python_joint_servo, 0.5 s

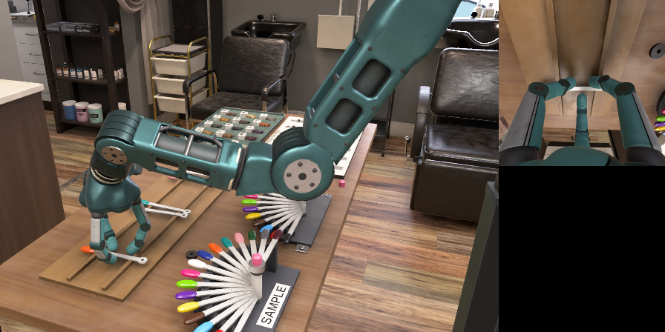R joints -8 23 83 -28 -77 -136, 559 16 930, 0 0 -100, -80 60 0, 26, tips 0 -20 153, 18 11 153, -20 11 153. Torso joints 790. Base. Camera 208 641 1401, 16 -90 -42, -98 -18 0
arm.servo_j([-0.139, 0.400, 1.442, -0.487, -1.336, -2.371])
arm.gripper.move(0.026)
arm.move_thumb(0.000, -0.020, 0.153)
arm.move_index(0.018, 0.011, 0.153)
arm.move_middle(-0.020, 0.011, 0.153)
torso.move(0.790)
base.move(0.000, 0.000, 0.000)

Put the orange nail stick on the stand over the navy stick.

arm.servo_j([-0.139, 0.398, 1.413, -0.491, -1.307, -2.355])
arm.gripper.move(0.000)
arm.move_thumb(0.000, -0.006, 0.149)
arm.move_index(0.003, 0.002, 0.147)
arm.move_middle(-0.005, 0.002, 0.148)
